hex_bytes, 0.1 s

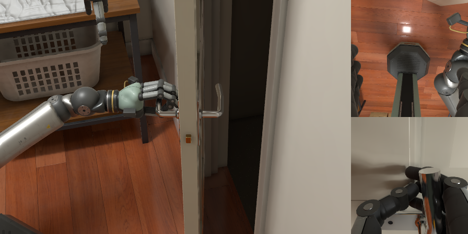R -37 975 1156, 100 2 -1, 2 -100 6, 0, tips 0 3 138, 23 4 143, 0 14 146, -23 4 143. L -232 835 1321, 0 100 0, 21 0 -98, 126, tips 0 76 145, 23 -74 147, 0 -74 147, -23 -74 147. Camera 1974, -3 66 75, 100 4 0

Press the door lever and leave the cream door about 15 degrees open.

80183B7E47F97FE83369580066682280094B80A80093F810800946806805802803800800800000800800800800800800800800800800800800
